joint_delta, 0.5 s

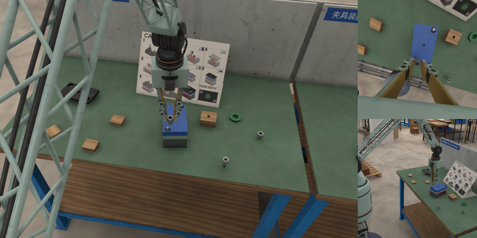R joints 10 41 107 -1 32 -20, 772 -130 178, 1 -1 -100, 19 -98 1, 25. Torso joints 253. Base. Camera 10 -265 943, 69 9 -71, 15 -99 2

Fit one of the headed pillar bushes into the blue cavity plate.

R495510505512490495494 B500500500
